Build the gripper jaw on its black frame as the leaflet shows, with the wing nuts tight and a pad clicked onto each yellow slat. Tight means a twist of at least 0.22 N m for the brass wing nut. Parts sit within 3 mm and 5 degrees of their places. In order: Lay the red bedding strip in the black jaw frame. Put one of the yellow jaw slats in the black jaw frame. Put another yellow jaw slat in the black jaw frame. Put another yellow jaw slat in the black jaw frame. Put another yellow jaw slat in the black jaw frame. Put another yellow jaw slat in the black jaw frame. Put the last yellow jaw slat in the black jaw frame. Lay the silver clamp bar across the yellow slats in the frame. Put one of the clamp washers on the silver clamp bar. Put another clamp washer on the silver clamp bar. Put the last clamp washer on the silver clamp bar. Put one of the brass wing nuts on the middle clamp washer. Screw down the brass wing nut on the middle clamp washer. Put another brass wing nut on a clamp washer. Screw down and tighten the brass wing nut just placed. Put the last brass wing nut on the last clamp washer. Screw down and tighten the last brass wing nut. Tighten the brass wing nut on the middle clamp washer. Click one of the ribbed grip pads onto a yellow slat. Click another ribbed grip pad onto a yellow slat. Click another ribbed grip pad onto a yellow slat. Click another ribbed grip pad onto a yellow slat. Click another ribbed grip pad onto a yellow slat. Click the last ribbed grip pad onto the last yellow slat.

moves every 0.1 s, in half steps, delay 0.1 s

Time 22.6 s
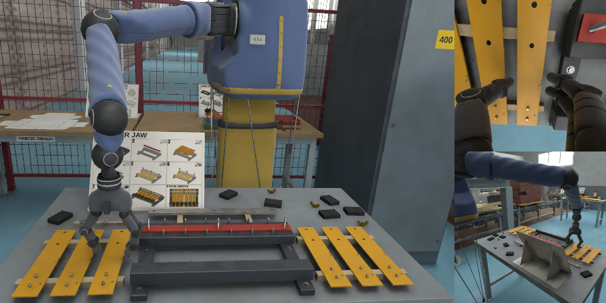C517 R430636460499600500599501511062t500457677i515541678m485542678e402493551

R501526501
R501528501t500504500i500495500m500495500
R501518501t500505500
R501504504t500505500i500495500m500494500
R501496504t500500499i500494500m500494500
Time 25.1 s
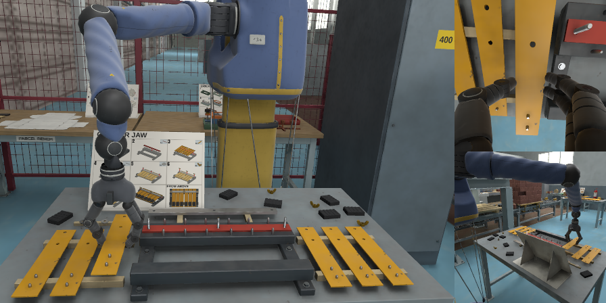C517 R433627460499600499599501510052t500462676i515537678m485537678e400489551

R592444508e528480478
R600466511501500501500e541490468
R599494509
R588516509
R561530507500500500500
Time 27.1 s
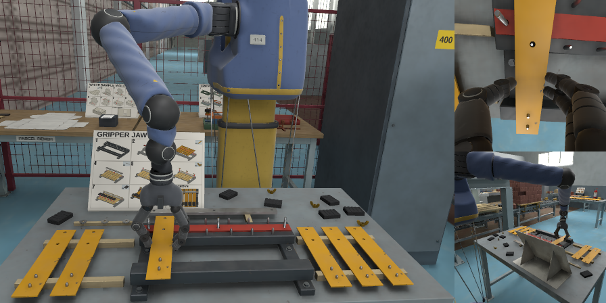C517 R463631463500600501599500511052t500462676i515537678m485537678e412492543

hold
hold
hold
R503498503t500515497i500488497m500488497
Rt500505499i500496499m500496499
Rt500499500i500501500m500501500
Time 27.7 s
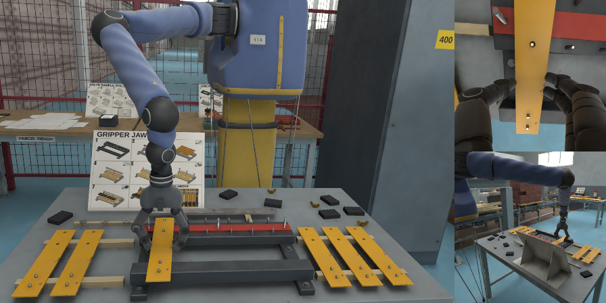C517 R463633462500600500599500511052t500462676i515536678m485537678e412493543

Rt500498500i500502500m500502500
Rt500497500i500503500m500503500
Ri500504500m500504500
R500496503t500498500i500503500m500503500
Rt500499500i500503500
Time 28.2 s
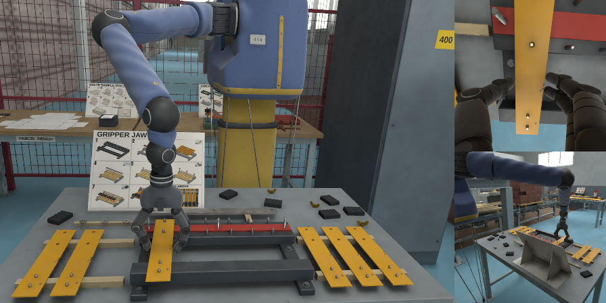C517 R463633463500600500599500511060t500458676i515540678m485540678e413493543

Rm500501500
Ri500501500
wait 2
R503480503e504492496
R500464503e497482500
R490450501e490478504
R476452501e484480510
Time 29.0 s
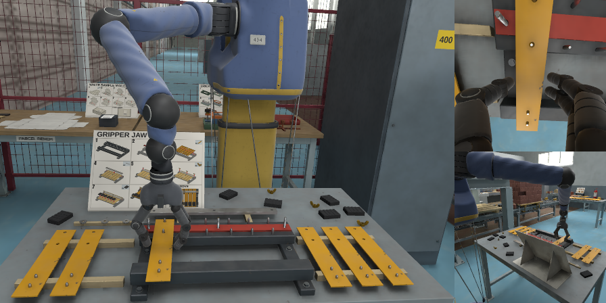C517 R463629462500600500599500511062t500457676i515542678m485542678e411491543

R449458497e479482513
R421470494e472488520
R405484492e470494524
R405494492e477502517
R405504492e481502518
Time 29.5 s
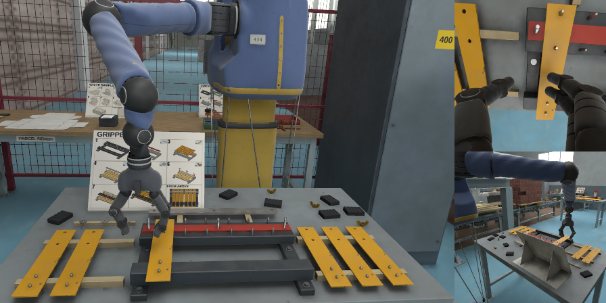C517 R447621461500600500599500511062t500457676i515542678m485542678e403485549

R407510494499500501500
R405514495
R408524495
R415532494
R424542497
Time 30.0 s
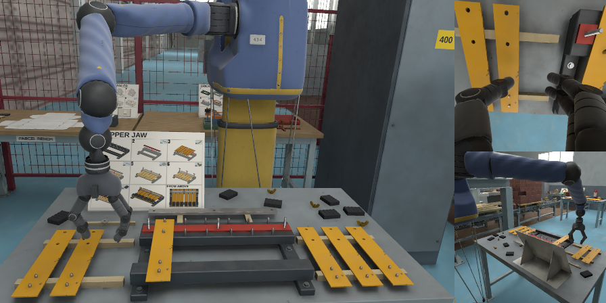C517 R421625459500600500599500511062t500457676i515542678m485542678e398487553

R451542498
R472536500
R490518501
hold
R503496503
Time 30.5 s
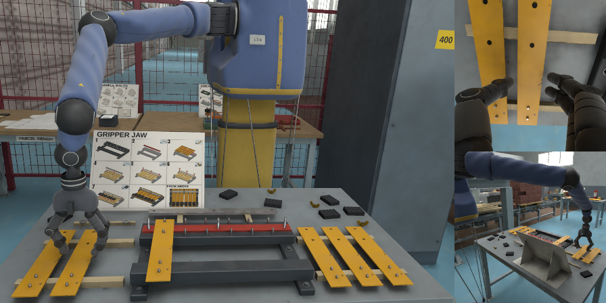C517 R408635458500600500599500511062t500457676i515542678m485542678e399493553

R503496503
hold
hold
hold
R501498501
hold
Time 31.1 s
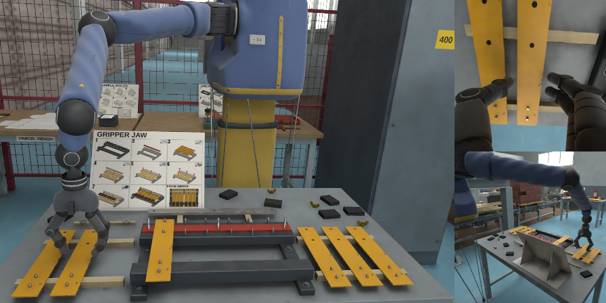C517 R409635458500600500599500511062t500457676i515542678m485542678e399494553

R503496503
hold
hold
R503506503e517508492
R503518503499500501500
R503526503
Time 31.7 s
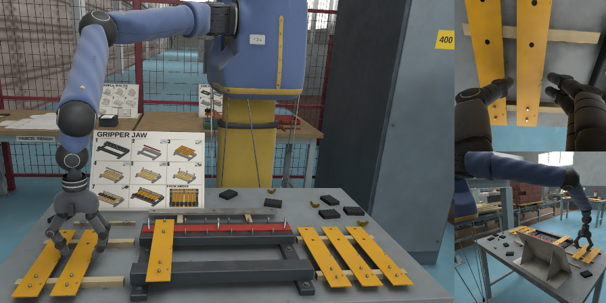C517 R409637458500600500599500511062t500457676i515542678m485542678e399494553

R501530504t500504500i500496500m500496500
R500518503t500505500i500495500m500495500
R501506504t500500501i500495500m500495500
Rt500499500i500495500m500495500
Ri500495500m500495500
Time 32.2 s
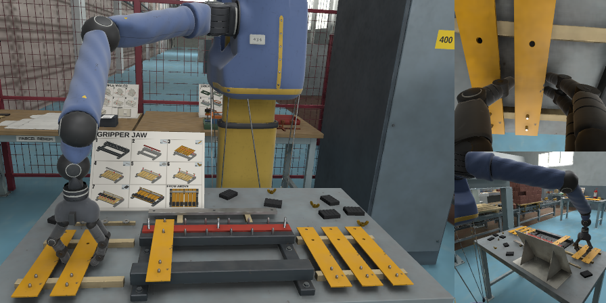C517 R409643458499600499599501511057t500458677i515538678m485537678e401497552

Ri500495500m500499500
R500496503t500505499i500498499m500498499
Rt500514497i500493498m500492498
Rt500521496i500487497m500486497
Rt500521495i500485496m500485496
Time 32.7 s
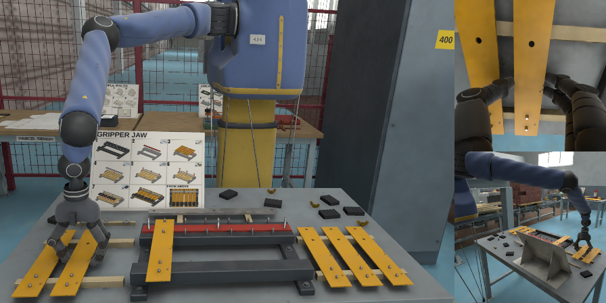C517 R409643458499600499599501511053t500460676i515535678m485535678e402497552

Ri500484496m500484496
R501492504m500483496
Rt500520495
hold
hold
R501480504
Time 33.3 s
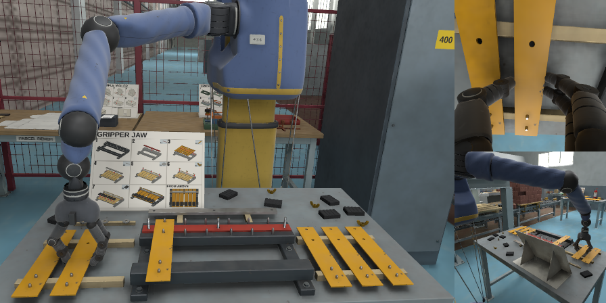C517 R409643458499600499599501511052t500460676i515535678m485535678e401497552

R503468503
R501460501
R506454503
R518442504
R535434504500500503500
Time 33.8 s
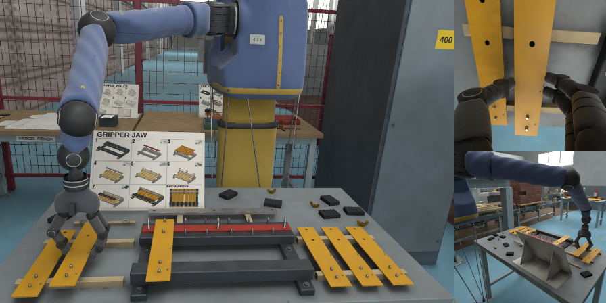C517 R409635458499600499599501511052t500460676i515535678m485535678e398493553

R561436507500500506500e509474489
R583442510500500506500e519472479
R599452512500500506500
R602462512500500506500
R605472512500500506500
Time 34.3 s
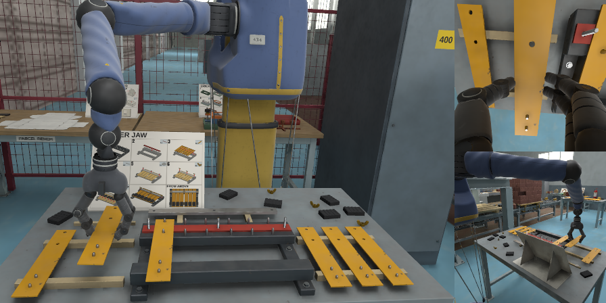C517 R429621460494600498599506510052t500460676i515535678m485535678e398485553

R605480512500500506500
R605484512501500504500e553502462
R606488513501498504500e558500459
R606494513500498506500e564506457
R606504513500500506500e565514461
